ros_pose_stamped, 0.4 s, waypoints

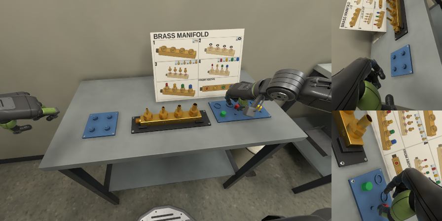R 460 -339 944, 17 -30 -94, 86 50 0, 15, tips 15 26 124, 15 67 126, 6 44 74, -10 40 66, -21 39 60. L 388 326 1022, 32 19 -93, -50 86 1, 22, tips 17 -21 106, 17 -73 107, 6 -43 74, -10 -40 66, -21 -39 60. Base. Head -7 47. Camera 100 -10 1346, 67 -8 -74, -12 -99 0
right_pose: {position: {x: 0.4600, y: -0.3394, z: 0.9444}, orientation: {x: 0.491, y: 0.854, z: -0.088, w: 0.150}}
right_gripper: {position: 0.0145}
right_thumb: {thumb_x: 0.0153, thumb_y: 0.0258, thumb_z: 0.1243}
right_index: {index_x: 0.0155, index_y: 0.0669, index_z: 0.1257}
right_middle: {middle_x: 0.0062, middle_y: 0.0437, middle_z: 0.0743}
right_ring: {ring_x: -0.0101, ring_y: 0.0403, ring_z: 0.0661}
right_little: {little_x: -0.0213, little_y: 0.0392, little_z: 0.0595}
left_pose: {position: {x: 0.3882, y: 0.3261, z: 1.0216}, orientation: {x: -0.256, y: 0.948, z: 0.052, w: 0.183}}
left_gripper: {position: 0.0217}
left_thumb: {thumb_x: 0.0168, thumb_y: -0.0212, thumb_z: 0.1062}
left_index: {index_x: 0.0166, index_y: -0.0726, index_z: 0.1074}
left_middle: {middle_x: 0.0064, middle_y: -0.0432, middle_z: 0.0744}
left_ring: {ring_x: -0.0097, ring_y: -0.0401, ring_z: 0.0660}
left_little: {little_x: -0.0210, little_y: -0.0394, little_z: 0.0598}
base: {forward: 0.0000, left: 0.0000, turn_left: 0.000}
head: {pan: -0.122, tilt: 0.826}

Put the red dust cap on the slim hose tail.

right_pose: {position: {x: 0.4882, y: -0.3724, z: 0.9550}, orientation: {x: 0.491, y: 0.853, z: -0.088, w: 0.150}}
right_gripper: {position: 0.0148}
right_thumb: {thumb_x: 0.0154, thumb_y: 0.0256, thumb_z: 0.1244}
right_index: {index_x: 0.0153, index_y: 0.0673, index_z: 0.1258}
right_middle: {middle_x: 0.0062, middle_y: 0.0436, middle_z: 0.0744}
right_ring: {ring_x: -0.0103, ring_y: 0.0406, ring_z: 0.0655}
right_little: {little_x: -0.0210, little_y: 0.0392, little_z: 0.0596}
left_pose: {position: {x: 0.3879, y: 0.3262, z: 1.0217}, orientation: {x: -0.256, y: 0.948, z: 0.052, w: 0.183}}
left_gripper: {position: 0.0219}
left_thumb: {thumb_x: 0.0167, thumb_y: -0.0212, thumb_z: 0.1062}
left_index: {index_x: 0.0168, index_y: -0.0728, index_z: 0.1073}
left_middle: {middle_x: 0.0065, middle_y: -0.0433, middle_z: 0.0737}
left_ring: {ring_x: -0.0098, ring_y: -0.0400, ring_z: 0.0659}
left_little: {little_x: -0.0208, little_y: -0.0395, little_z: 0.0599}
base: {forward: -0.0001, left: -0.0002, turn_left: 0.000}
head: {pan: -0.123, tilt: 0.825}
